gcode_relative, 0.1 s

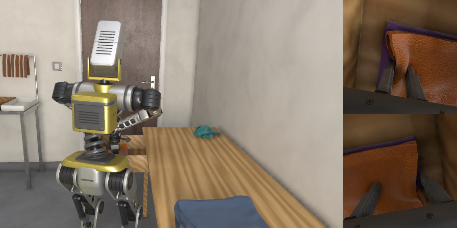R 345 56 669, 8 -9 -99, -95 -32 -5, 75. L 532 119 669, -2 -11 -99, -95 -30 5, 21. Base. Camera -1111 -507 1363, 96 15 -24, 17 -98 5

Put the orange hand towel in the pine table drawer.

T1 G91 G1 X-1.7 Y-1.0 Z3.3 A0.1 B0.2 C0.0 S89.9
T2 G91 G1 X2.0 Y0.8 Z2.8 A0.0 B-0.2 C-0.1 S47.5
